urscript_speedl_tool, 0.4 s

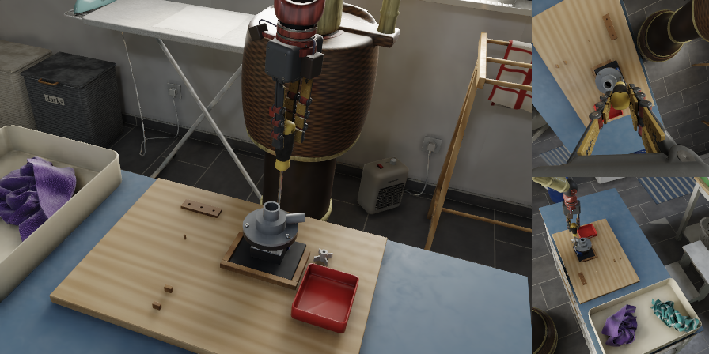R 56 471 784, -2 100 2, 64 -1 77, 31. Camera 759, 2 59 81, 100 -4 0

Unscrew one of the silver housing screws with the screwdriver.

speedl(in_tool([0.009, 0.018, 0.000, 0.09, 0.00, -2.24]), a=5)
rq_move(255)
